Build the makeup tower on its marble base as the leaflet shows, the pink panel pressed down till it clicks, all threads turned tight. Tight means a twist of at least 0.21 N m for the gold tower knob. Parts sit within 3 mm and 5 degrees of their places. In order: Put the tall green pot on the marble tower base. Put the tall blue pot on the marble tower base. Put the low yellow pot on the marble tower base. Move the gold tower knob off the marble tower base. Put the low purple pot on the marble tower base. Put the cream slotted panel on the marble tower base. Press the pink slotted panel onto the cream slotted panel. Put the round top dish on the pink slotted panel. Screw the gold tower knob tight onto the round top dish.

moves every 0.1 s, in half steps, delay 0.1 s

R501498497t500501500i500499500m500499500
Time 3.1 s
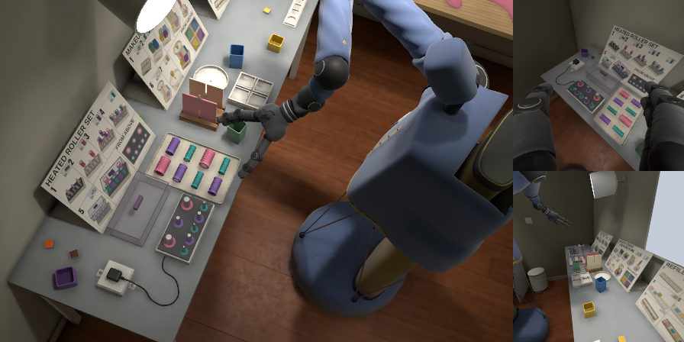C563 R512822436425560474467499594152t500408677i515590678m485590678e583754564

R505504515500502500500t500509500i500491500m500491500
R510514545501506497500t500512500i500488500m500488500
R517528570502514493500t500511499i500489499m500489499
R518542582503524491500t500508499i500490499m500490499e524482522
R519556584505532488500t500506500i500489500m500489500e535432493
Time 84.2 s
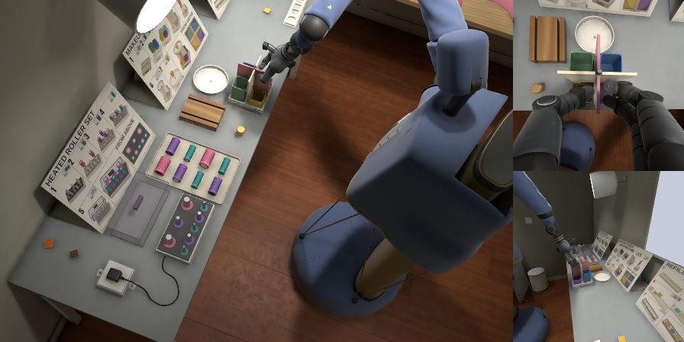C563 R540876547463591521537493593020t500478676i515521677m485521678e628732591

R503440493t500474500i500527500m500527500e533472495
R483448499499504497500t500474500i500528500m500528500e517480492
R458462510496510494500t500475500i500529500m500529500e496490489
R429478521493520490500t500475500i500526500m500523500e465506484
R411492528490526487500t500473499i500526499m500522500e441520480
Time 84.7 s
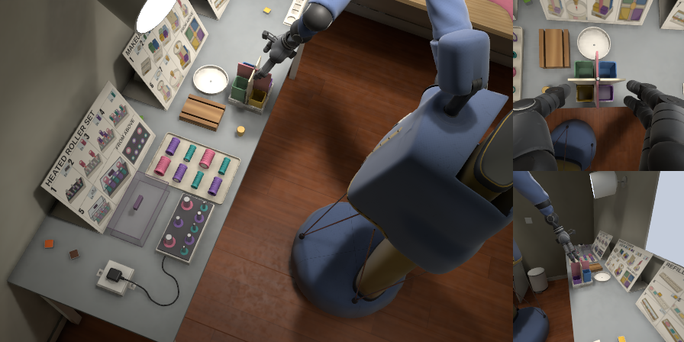C563 R537863547466591521540494591104t500436677i515563679m485563679e633725588

R405506530489530484500t500483501i500515500m500520499
R405516530489530486500t500491501i500509500
R410530530490530489500t500497500i500504500
R414540530489530491500t500496499
R420552528487532490500t500498499
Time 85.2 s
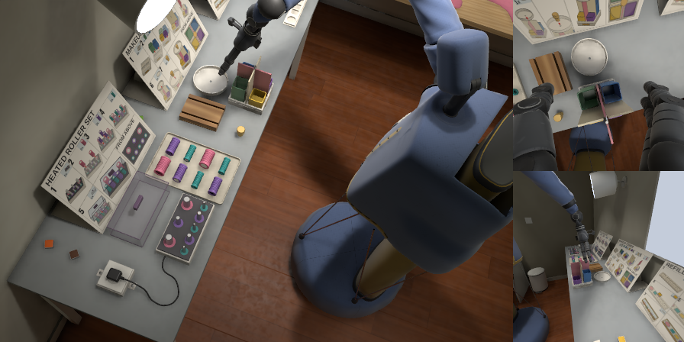C563 R512866556483597518562496578152t500410678i515589679m485591678e614734583

R428560525487532490500e424576488
R437572522486530492500e432582491
R447578516485528493500
R461584513486528496500
R476582509488524497500
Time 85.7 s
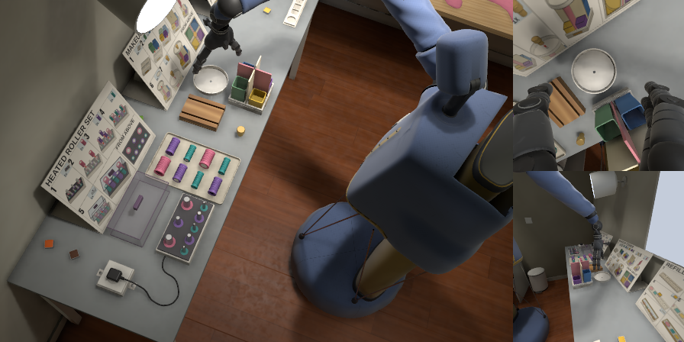C563 R494884563497600507582498558152t500408677i515590678m485591678e595754580

R489568504492516499500
R496548500496508500500
R499522497
hold
hold
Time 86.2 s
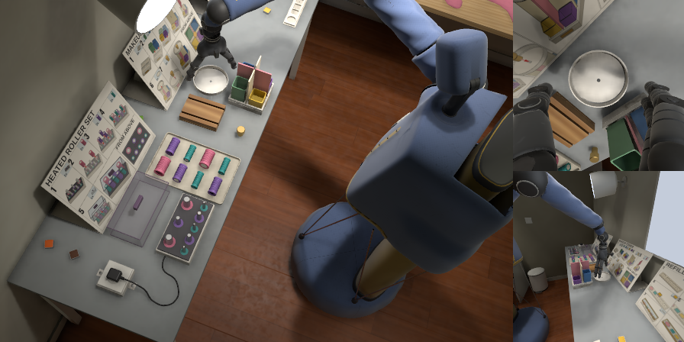C563 R490900564500600500589500546152t500408677i515590678m485591678e590769583

hold
R500518500
R499538502
R500548500
R500544500
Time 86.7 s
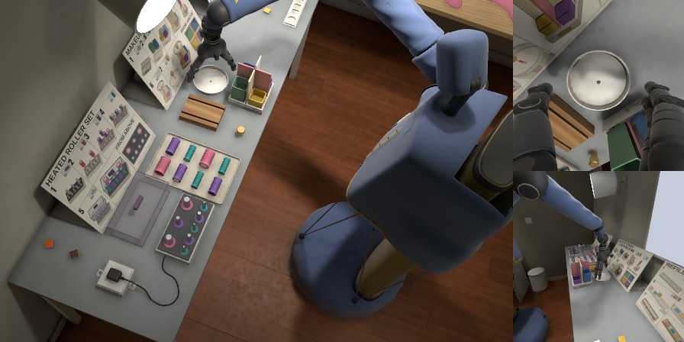C563 R490904565500600500589500547152t500408677i515590678m485591678e589771584

R501540498
R502530496
R502516496
hold
R499498497
